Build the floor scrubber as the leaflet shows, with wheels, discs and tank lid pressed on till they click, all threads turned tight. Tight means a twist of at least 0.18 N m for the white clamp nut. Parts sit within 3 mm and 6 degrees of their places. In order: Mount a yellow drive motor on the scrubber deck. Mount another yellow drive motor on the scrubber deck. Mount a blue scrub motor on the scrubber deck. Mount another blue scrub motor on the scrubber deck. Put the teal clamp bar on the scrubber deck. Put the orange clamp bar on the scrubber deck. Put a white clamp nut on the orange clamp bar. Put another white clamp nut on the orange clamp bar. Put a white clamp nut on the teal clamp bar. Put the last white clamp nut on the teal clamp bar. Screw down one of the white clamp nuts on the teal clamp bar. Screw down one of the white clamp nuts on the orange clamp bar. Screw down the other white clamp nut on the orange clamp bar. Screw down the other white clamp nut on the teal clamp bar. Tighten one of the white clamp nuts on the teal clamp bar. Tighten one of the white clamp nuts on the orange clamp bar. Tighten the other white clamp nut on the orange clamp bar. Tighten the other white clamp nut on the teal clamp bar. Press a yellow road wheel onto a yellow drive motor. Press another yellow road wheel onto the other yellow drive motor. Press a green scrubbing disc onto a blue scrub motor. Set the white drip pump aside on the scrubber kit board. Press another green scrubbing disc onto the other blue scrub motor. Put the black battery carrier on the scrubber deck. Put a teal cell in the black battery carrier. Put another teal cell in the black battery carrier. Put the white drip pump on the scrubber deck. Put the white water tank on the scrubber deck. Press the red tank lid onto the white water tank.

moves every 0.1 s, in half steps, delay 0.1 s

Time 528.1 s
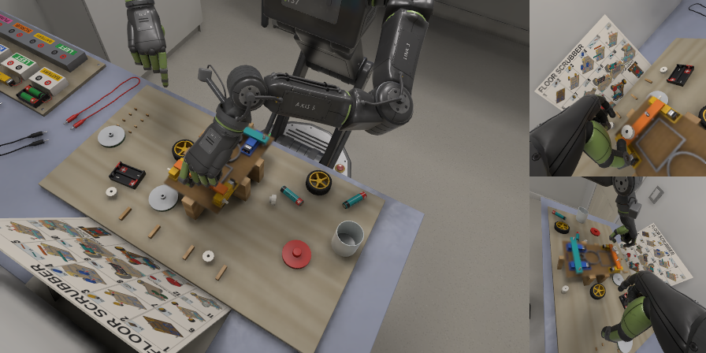C558 R445647419500600500524500403050t515503625i515591625m506544574r490540566l478539559e416633506 L474661354500600501573500568029t516484608i516422609m506456574r490460566l479461559e565635380

L504546391492524509500t500501500
L506562393492524509500
L503568407493522507500
L503574436495514505500
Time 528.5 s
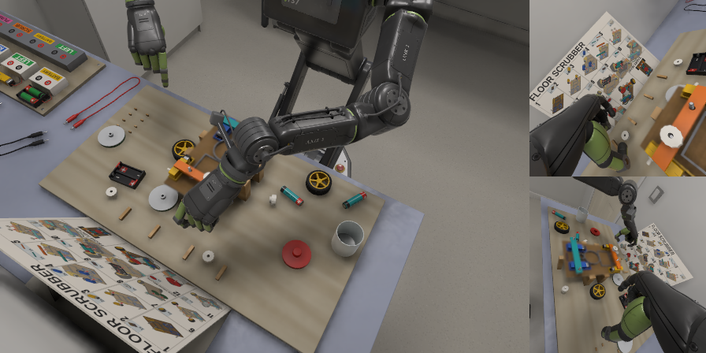C558 R445647419500600500524500403050t515503625i515591625m506544574r490540566l478539559e416633506 L474670332494600497583506555033t515487609i515420611m506456574r490460566l479461560e563636381

L504578466495508503500
L504574488
L504564499
L502536502
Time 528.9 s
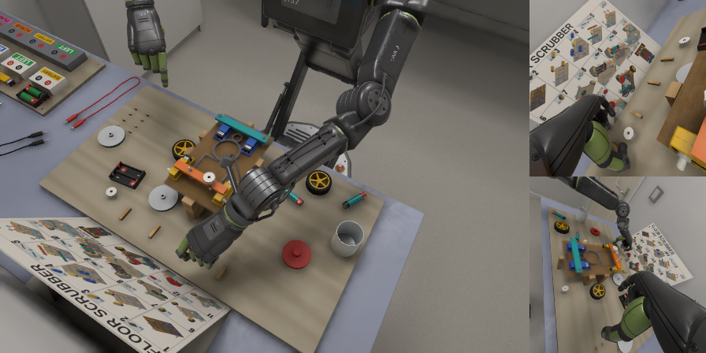C558 R445647419500600500524500403050t515503625i515591625m506544574r490540566l478539559e416633506 L474686322492600495587509548033t515487609i515420611m506456574r490460566l479461560e555639385

hold
hold
hold
hold
